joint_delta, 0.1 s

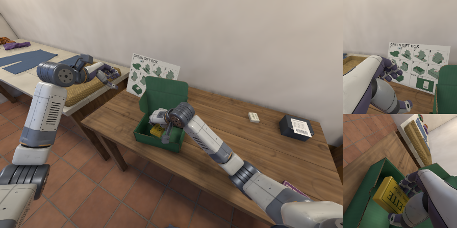R joints 33 14 -38 107 27 -76 -15, 561 -7 130, 32 -7 -95, 53 84 11, 51, tips 15 13 124, 21 79 125, 4 79 126, -13 77 121, -27 75 109. L joints 49 29 -19 95 48 -69 35, 691 175 325, 26 -54 -80, -96 -4 -29, 58, tips 15 -10 124, 21 -83 126, 4 -83 125, -13 -83 122, -28 -86 109. Torso joints 705. Base. Head -7 45. Camera 131 -10 639, 70 -9 -70, -12 -99 0

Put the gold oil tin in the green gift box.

R595464420358506532501485t500518497i500490499m500493499r500499500l500500500 L499500500501500501500501t500500500i500501500m500500500r500500500l500500500 T501 B500500500
